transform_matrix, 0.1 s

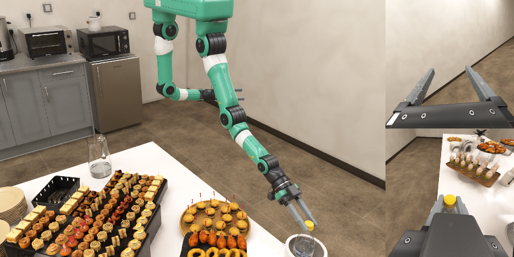R 10 -786 233, 1 -87 -50, -100 1 -4, 31. L 424 91 331, 87 -49 2, -47 -85 -24, 80. Base. Camera -746 -1280 994, 47 76 -45, 85 -52 1
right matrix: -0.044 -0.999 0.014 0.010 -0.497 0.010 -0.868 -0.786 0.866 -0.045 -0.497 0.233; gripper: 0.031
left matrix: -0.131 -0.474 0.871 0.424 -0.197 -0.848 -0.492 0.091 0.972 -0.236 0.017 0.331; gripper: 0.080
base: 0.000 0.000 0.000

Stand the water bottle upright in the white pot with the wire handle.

right matrix: -0.043 -0.999 0.014 0.010 -0.499 0.009 -0.867 -0.786 0.866 -0.044 -0.498 0.220; gripper: 0.000
left matrix: -0.131 -0.474 0.871 0.424 -0.197 -0.849 -0.491 0.091 0.972 -0.235 0.018 0.331
